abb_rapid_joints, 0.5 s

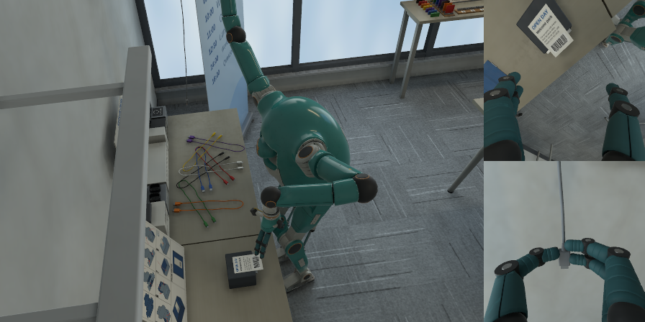R joints 10 127 119 35 60 -105 -114, 296 -636 1547, 98 -4 -20, 4 100 -1, 9, tips 0 -15 130, 12 8 130, -12 13 131. L joints 83 122 -60 126 -68 82 -122, 332 422 995, 1 1 -100, -86 -51 -1, 126, tips 0 75 145, 12 -74 147, -12 -74 147. Torso joints 431. Base. Camera 741 1295 2312, -25 -68 -69, -92 38 -5
T_ROB_R: MoveAbsJ [9.6,126.7,119.4,34.7,59.7,-105.0,-113.8], vmax, fine, tool0;
T_ROB_R: g_MoveTo 8.5;
T_ROB_R: Set_thumb [0.0,-14.8,129.7];
T_ROB_R: Set_index [11.5,8.4,130.1];
T_ROB_R: Set_middle [-11.5,13.4,131.0];
T_ROB_L: MoveAbsJ [82.9,121.8,-59.7,126.0,-68.3,82.0,-121.6], vmax, fine, tool0;
T_ROB_L: g_MoveTo 126.1;
T_ROB_L: Set_thumb [0.0,75.1,145.4];
T_ROB_L: Set_index [11.5,-74.1,146.5];
T_ROB_L: Set_middle [-11.5,-74.1,146.5];
Set_torso [430.5];
Set_base [0.0,0.0,0.0];

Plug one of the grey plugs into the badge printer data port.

T_ROB_R: g_MoveTo 0.0;
T_ROB_R: Set_thumb [0.0,-3.0,123.1];
T_ROB_R: Set_index [11.5,-0.1,125.6];
T_ROB_R: Set_middle [-11.5,2.4,125.5];
Set_base [-0.1,0.1,0.0];
